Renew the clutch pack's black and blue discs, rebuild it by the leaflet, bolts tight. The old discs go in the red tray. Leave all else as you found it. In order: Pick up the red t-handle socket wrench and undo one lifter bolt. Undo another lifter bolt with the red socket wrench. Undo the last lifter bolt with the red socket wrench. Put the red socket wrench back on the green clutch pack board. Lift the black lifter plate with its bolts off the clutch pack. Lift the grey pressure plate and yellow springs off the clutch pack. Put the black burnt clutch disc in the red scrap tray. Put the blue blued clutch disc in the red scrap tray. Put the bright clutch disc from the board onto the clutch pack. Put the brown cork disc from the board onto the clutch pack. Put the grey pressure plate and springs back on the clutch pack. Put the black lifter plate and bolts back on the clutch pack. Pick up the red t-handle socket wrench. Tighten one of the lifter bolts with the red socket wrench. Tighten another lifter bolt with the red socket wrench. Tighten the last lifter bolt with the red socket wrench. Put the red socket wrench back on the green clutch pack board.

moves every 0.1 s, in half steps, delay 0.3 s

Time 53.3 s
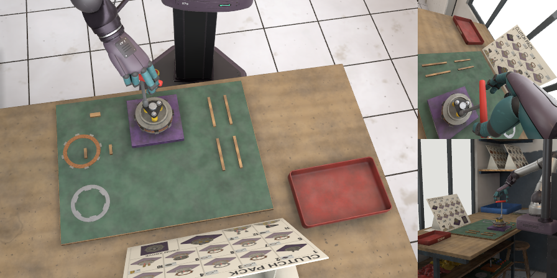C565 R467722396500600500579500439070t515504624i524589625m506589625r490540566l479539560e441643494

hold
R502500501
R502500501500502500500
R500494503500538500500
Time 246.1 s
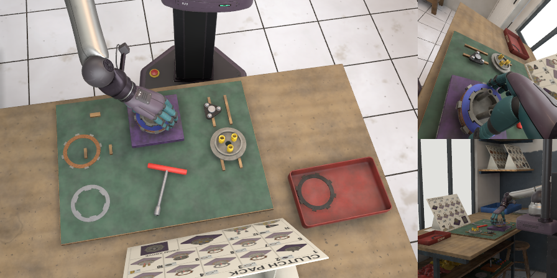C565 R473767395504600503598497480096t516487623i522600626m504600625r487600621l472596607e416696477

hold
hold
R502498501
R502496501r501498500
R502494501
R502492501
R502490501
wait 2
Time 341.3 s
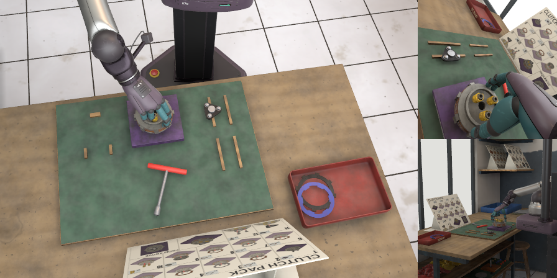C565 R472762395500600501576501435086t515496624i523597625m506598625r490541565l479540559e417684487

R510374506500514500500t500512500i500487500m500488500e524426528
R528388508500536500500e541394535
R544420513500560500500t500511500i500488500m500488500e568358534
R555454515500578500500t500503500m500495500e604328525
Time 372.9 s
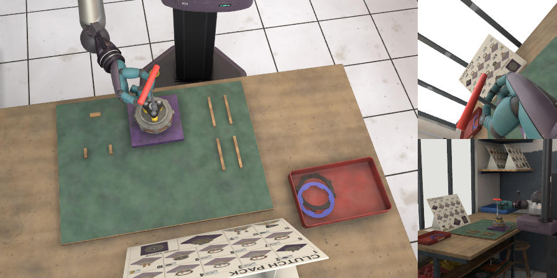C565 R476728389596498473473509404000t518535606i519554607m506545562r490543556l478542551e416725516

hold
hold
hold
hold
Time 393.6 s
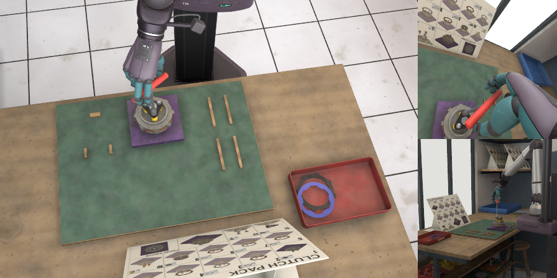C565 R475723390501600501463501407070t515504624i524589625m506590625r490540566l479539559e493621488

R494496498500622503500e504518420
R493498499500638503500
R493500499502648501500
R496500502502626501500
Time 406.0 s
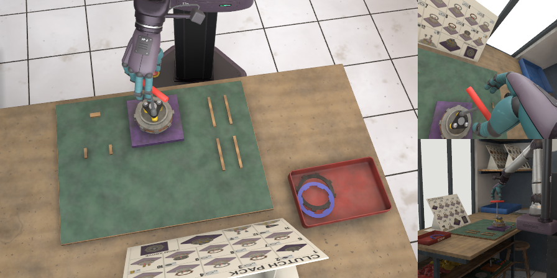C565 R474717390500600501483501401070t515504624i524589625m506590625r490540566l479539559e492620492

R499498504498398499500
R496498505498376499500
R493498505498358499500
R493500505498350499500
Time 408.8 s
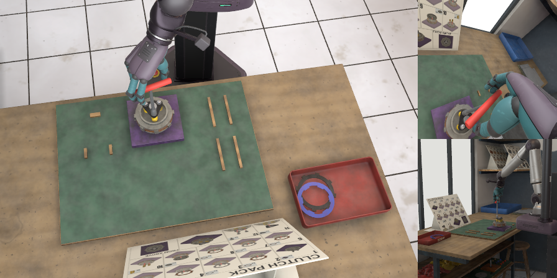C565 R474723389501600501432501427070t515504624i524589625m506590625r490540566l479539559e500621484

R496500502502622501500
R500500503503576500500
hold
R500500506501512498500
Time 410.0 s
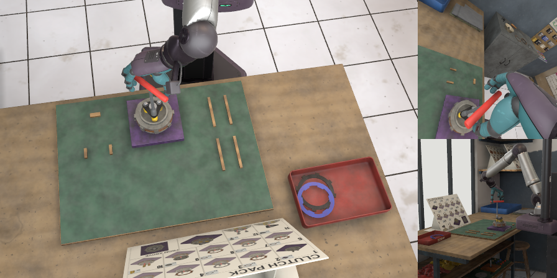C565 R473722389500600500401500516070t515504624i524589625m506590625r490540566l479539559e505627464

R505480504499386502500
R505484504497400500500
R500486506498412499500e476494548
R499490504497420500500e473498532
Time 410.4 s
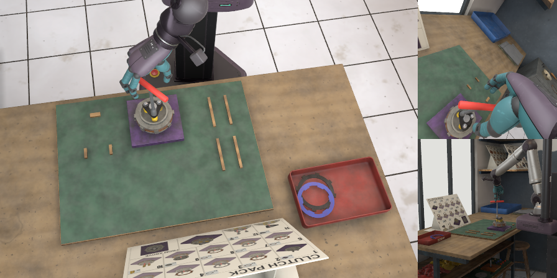C565 R474718389500600501421501439070t515504624i524589625m506590625r490540566l479539559e500621485

R496494505497426500500e469500521
R497496503497430500500
R497498503497430500500
R499498502498428499500e456504497
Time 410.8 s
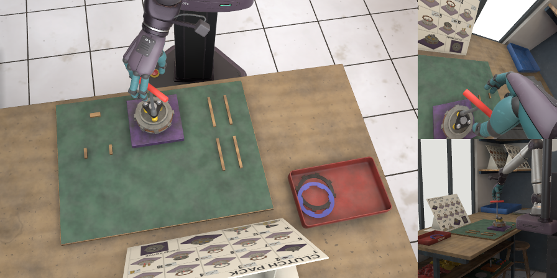C565 R475717390500600501455501411070t515504624i524589625m506590625r490540566l479539559e497620490

R499498502498426499500
R499496502498424499500
R499496504498412499500
R499498504498390499500
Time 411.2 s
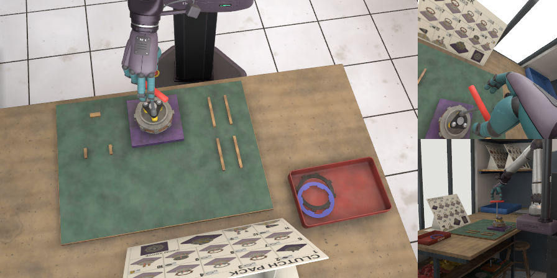C565 R475717390500600501498501400070t515504624i524589625m506590625r490540566l479539559e490621491

R498498506498368499500
R493498505498354499500
R492504506498350499500
R491514505500348500500
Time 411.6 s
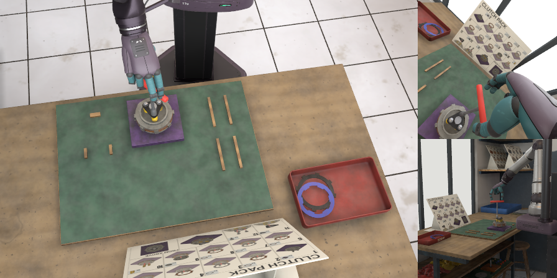C565 R475717390499600501540501408070t515504624i524589625m506590625r490540566l479539559e481622488

R493526505501392498500
R497536503503480500500
R503534503503566500500
R505522504502622501500
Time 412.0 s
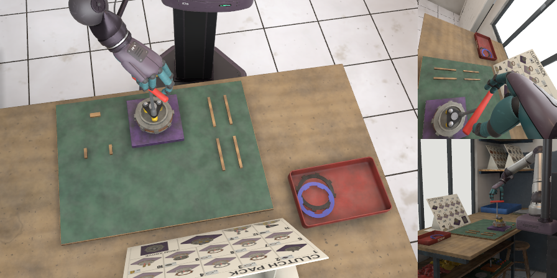C565 R474717391500600499594500467070t515504624i524589625m506590625r490540566l479539559e462632477

R504510501500644500500
R503504500499652502500
R501500498499642502500
R500498500497620500500
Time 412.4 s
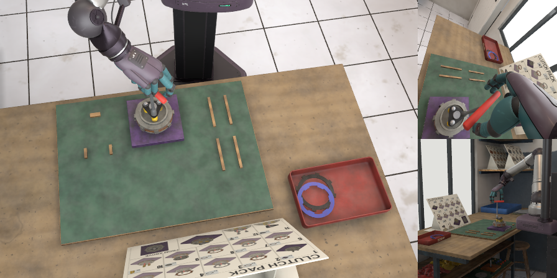C565 R474722391500600500591500458070t515504624i524589625m506590625r490540566l479539559e462632477

R497498500497598500500
R497498500499584502500
R498498499499574502500
R501496498499568502500
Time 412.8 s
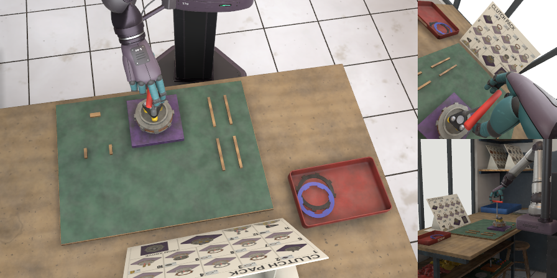C565 R475723390500600501534501406070t515504624i524589625m506590625r490540566l479539559e480623486

R501496498497564500500
R501496498497562500500
R500496497499562502500
R500496497499564502500
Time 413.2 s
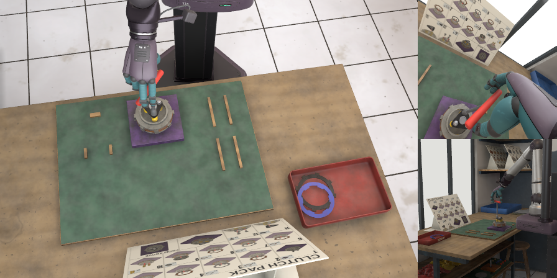C565 R474723390500600501489501401070t515504624i524589625m506590625r490540566l479539559e491621488

R497496497499572502500
R494496498499582502500
R494496498499590502500
R494498498499608502500
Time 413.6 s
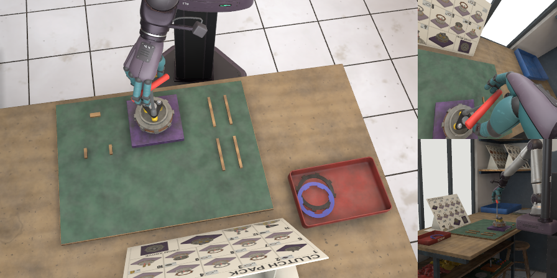C565 R475723390500600501456501410070t515504624i524589625m506590625r490540566l479539559e498621487

R494498498499626502500
R493498499499642502500e528534395
R494498500500644503500
R497500503502608501500
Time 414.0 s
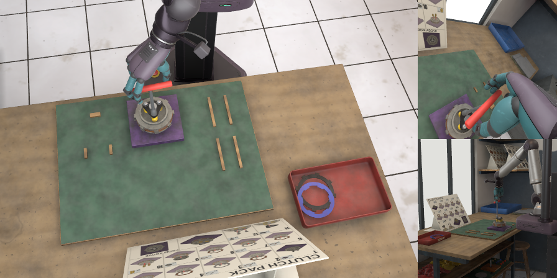C565 R474723389501600500414501448070t515504624i524589625m506590625r490540566l479539559e503623478

R500502503503564500500
R500502506501526498500
R499500504
hold
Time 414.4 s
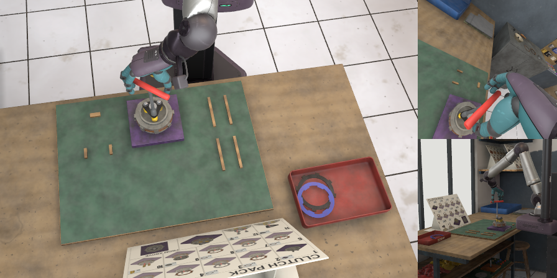C565 R473722388499600499401499512070t515504624i524589625m506590625r490540566l479539559e506627465

hold
R500492500500454500500
R502484501500406500500
R503476505500368500500
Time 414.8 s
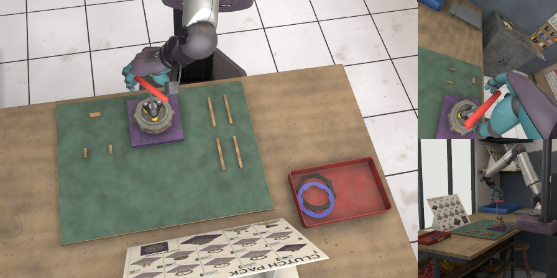C565 R473722389500600500403500523070t515504624i524589625m506590625r490540566l479539559e507628463

R505474507500356500500
R506478505500366500500
R505480504499384502500
R503484505497398500500
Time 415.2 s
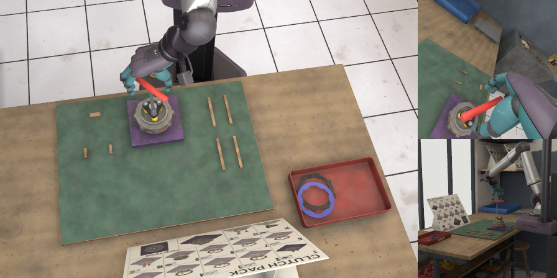C565 R473721389500600500401500485070t515504624i524589625m506590625r490540566l479539559e504624472

R500486506497410500500e474492549
R499490504497420500500e472496534
R497492503497426500500e469498521
R497496503497430500500e467500511
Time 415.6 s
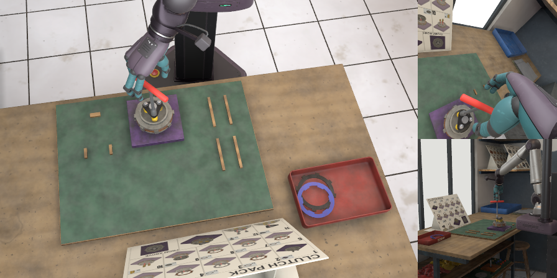C565 R475718389500600501434501425070t515504624i524589625m506590625r490540566l479539559e500621487

R497496503497430500500
R497498503498428499500
R499496502498426499500
R500498503498424499500e444510489
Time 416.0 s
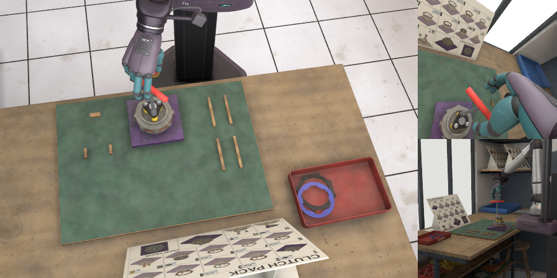C565 R475717390500600501473501404070t515504624i524589625m506590625r490540566l479539559e495620491

R500498503498414499500
R498498506498392499500
R496496505498372499500
R493498505498356499500
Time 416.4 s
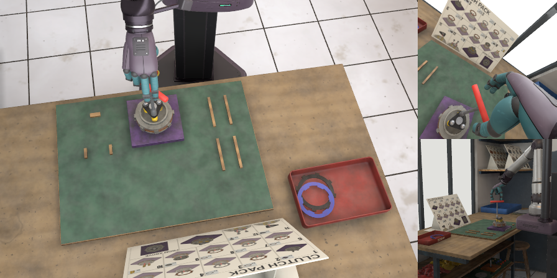C565 R474717390500600501513501401070t515504624i524589625m506590625r490540566l479539559e488621490

R493502505498350499500
R491514505500348500500
R492524506501384498500
R497536503503470500500
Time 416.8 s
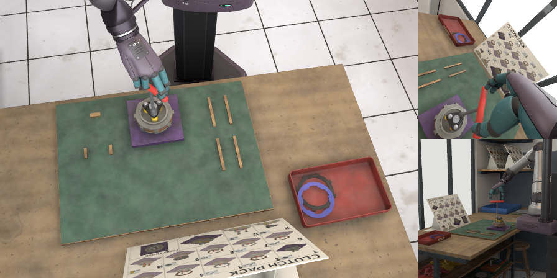C565 R474716391499600500578501437070t515504624i524589625m506590625r490540566l479539559e467629481

R503534503503558500500
R505524504502618501500
R505510504500642500500
R503504500499652502500
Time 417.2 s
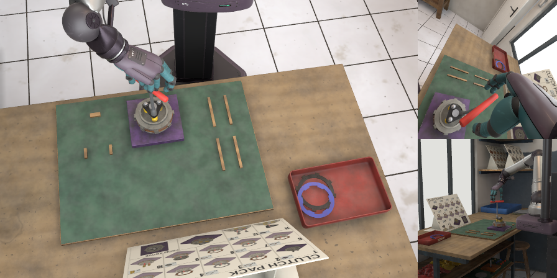C565 R473720391500600499599500487070t515504624i524589625m506590625r490540566l479539559e458636472

R501502498499644502500e615448560
R500500497497622500500
R498498499497600500500
R498498499497584500500
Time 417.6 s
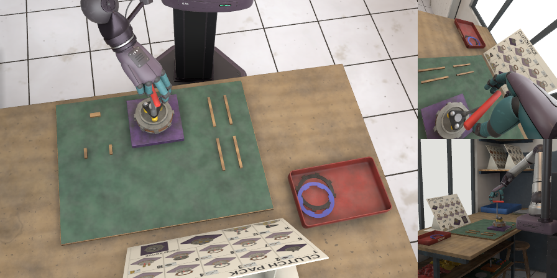C565 R474723391500600501567501426070t515504624i524589625m506590625r490540566l479539559e470627483

R500498500499576502500
R501496498499570502500
R501496498499564502500
R501496498497562500500
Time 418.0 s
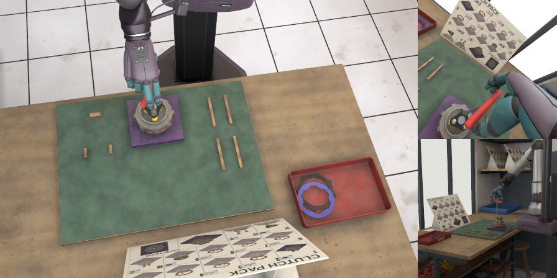C565 R474723390500600501511501401070t515504624i524589625m506590625r490540566l479539559e485622488

R498496499497560500500
R498496499499564502500
R497496497499572502500
R495496496499582502500
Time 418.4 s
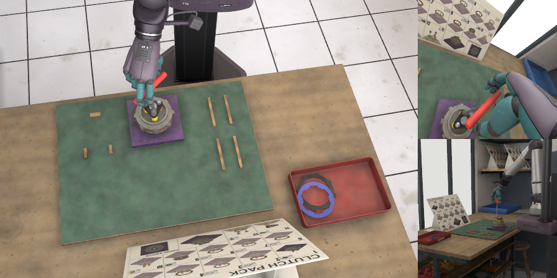C565 R475723390500600501473501404070t515504624i524589625m506590625r490540566l479539559e494621488

R495496496499588502500
R494498498499606502500
R494498498499624502500
R493498499499640502500
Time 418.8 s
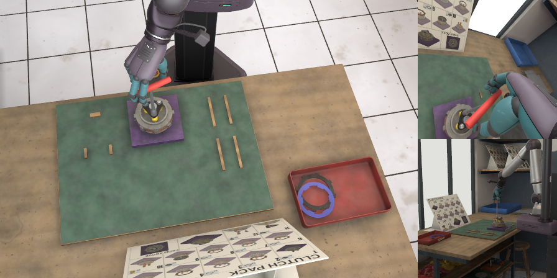C565 R474723389501600501434501425070t515504624i524589625m506590625r490540566l479539559e500621483

R494498500500646503500
R497500503502614501500e519538409
hold
R499502504501528498500
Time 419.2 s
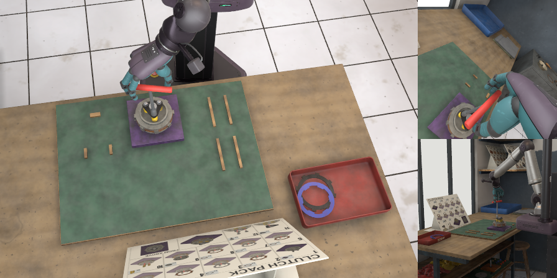C565 R473723389500600499404500474070t515504624i524589625m506590625r490540566l479539559e504624474

R499500504
hold
hold
R500492503500454500500t500502500i500499500m500499500
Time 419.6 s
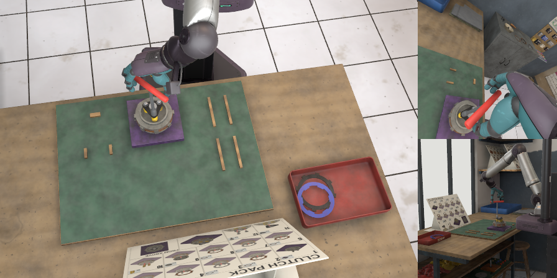C565 R473723389499600500402499522070t515504624i524589625m506590625r490540566l479539559e506628463

R502484501500406500500t500507500i500497500m500497500r500500499l500500499
R503476505500368500500t500511500i499494500m500495499r500500497l500500497
R505474507500356500500t500499500i499500500m500499500r500500501l500500501
R506478505500368500500i500502500m500502500r500500501l500500501
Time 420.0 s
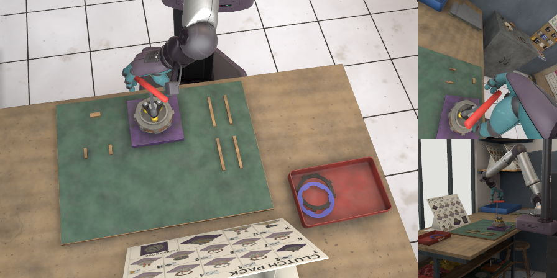C565 R473723389500600500402500519070t515504624i524589625m506589625r490540566l479539559e506628464

R505480504499384502500t500494500
R505484504497398500500m500501500
R500486506497410500500e476492548
R499490504497420500500e472496534
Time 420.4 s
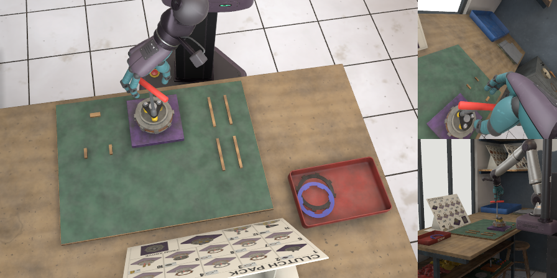C565 R474719389500600501415501447064t515508625i523587625m506587625r490540566l479539559e501622481

R496494505497426500500e469498521
R497496503497430500500
R497496503497430500500
R497496503498428499500e457504498
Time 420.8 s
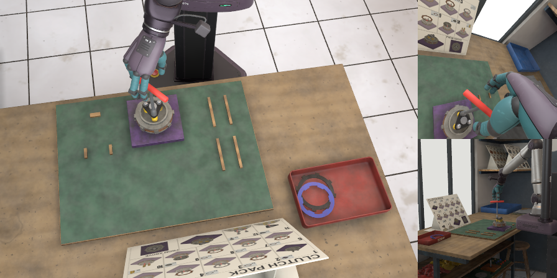C565 R475717390500600501454501411067t515505625i524588625m506588625r490540566l479539559e498620490

R497496503498426499500
R497496503498424499500
R499498502498414499500
R499498504498392499500
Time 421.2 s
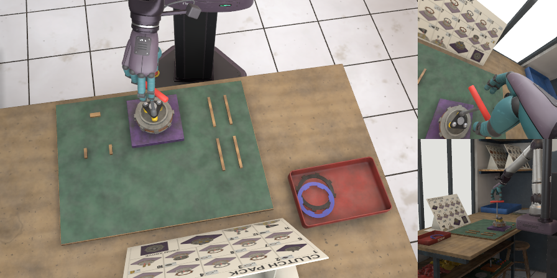C565 R475717390500600501497501400067t515505625i524588625m506588625r490540566l479539559e491621491

R497498503498370499500
R496498505498356499500
R493502505498350499500
R492512506500348500500
